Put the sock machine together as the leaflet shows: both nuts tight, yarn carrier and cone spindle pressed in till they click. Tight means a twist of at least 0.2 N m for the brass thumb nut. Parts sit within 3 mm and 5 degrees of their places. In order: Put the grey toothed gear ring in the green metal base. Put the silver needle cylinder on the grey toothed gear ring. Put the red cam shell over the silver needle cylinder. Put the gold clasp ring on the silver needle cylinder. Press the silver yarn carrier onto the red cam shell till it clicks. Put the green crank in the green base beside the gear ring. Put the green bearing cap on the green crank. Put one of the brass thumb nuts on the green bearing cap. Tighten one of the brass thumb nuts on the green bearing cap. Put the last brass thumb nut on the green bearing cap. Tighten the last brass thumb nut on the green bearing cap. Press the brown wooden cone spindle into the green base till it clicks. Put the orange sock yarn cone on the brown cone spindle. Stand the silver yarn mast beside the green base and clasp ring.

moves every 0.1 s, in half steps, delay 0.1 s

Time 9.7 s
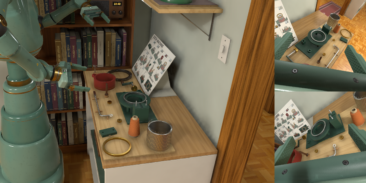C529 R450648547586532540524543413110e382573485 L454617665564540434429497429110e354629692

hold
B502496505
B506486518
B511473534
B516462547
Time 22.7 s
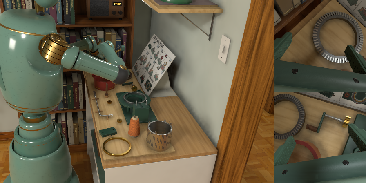C529 R486688660542580542570500429110e484651568 L459696706546576546571500429110e368678700

R515514524502492499460 L508500474498490501460
R526526543504488498460 L514512478497480503460
R536536560505482498460 L514524492497472503460
R544544572506478495460 L498540525497470503464
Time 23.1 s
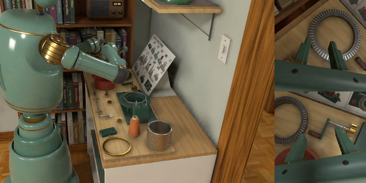C529 R491693667540579546575500434044e483652570 L462697702540577550578500438025e373681694

R544544577506478495470 L482550557497474503500
R543542575507478497500 L479542556497482503500
R540536568509480496500 L486524537499488503500
R531528549506484495500 L494510516
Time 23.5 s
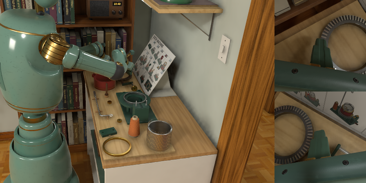C529 R501703684533577555585501447000e479652580 L459706712528579554588501452000e374681693

R518516529505490496500
R508506514
R503502503
hold
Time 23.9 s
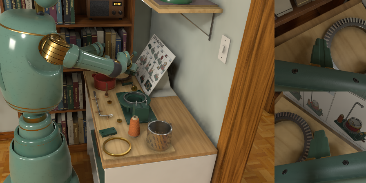C529 R505706689532574559588500453000e476652587 L458707713528579555588502453000e373681694

hold
R498506505 L500506504
R496514511 L500514509499500498500
R495524518 L500524515
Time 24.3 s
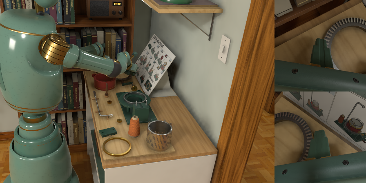C529 R505707690532574559588500453000e475652588 L458708714527579555588502453000e373681694

R496532520501500502500 L499534518
R496534515 L501534511
R496530506500500500500 L503530501
R493518503 L506518495502500499500
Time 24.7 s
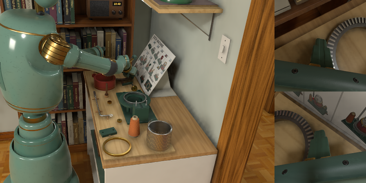C529 R504714694531575559588501453000e470653594 L459715717528579555589501453000e372680696

R487506506 L509508491
R485506507 L508506494
L508504494
R489506505
